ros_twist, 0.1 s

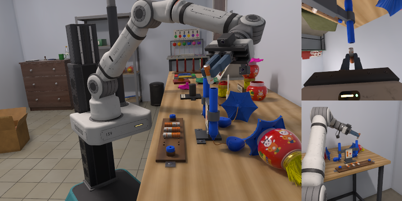R 706 14 205, 14 -90 -41, 99 16 0, 13. Base. Camera 1090 -414 287, -81 53 -25, 56 82 -6

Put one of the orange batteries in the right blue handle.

twist: {linear: {x: 0.001, y: 0.013, z: -0.021}, angular: {x: 0.00, y: 0.00, z: 0.00}}
gripper: {position: 0.000}
cmd_vel: {linear: {x: 0.000, y: 0.000}, angular: {z: 0.00}}
